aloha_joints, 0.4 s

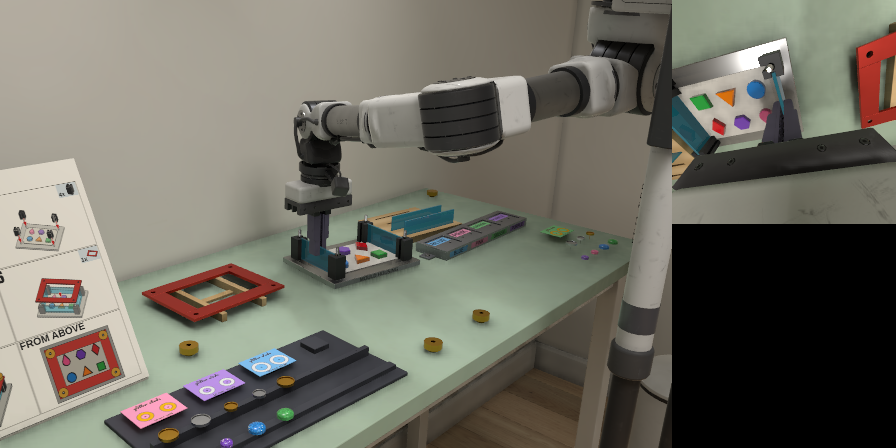R joints -85 86 102 108 97 80 -14, 643 244 50, 0 0 -100, 17 99 0, 3. Torso joints 690. Base. Camera -189 1127 499, 63 -71 -32, -74 -67 3
[-1.486, 1.509, 1.777, 1.887, 1.699, 1.395, -0.249, 0.03, 0.690, 0.000, 0.000, 0.000]

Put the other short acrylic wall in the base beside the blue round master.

[-1.486, 1.507, 1.779, 1.886, 1.701, 1.392, -0.249, 0.13, 0.690, 0.000, 0.000, 0.000]
